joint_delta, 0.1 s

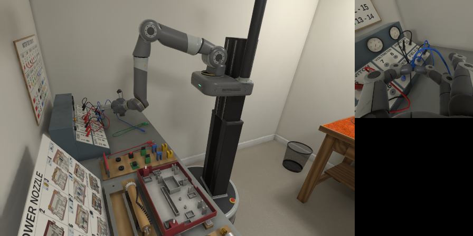R joints 0 67 -1 110 60 -82 131, 699 -167 122, 76 -57 -31, -64 -71 -29, 4, tips 0 -16 159, 30 95 176, 0 11 161, -30 94 177. Torso joints 920. Base. Camera 570 1034 609, -26 -87 -43, -96 26 6

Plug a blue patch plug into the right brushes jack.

R494553503430546481505496t500515491i500501500m500476484r500500500 B500500500
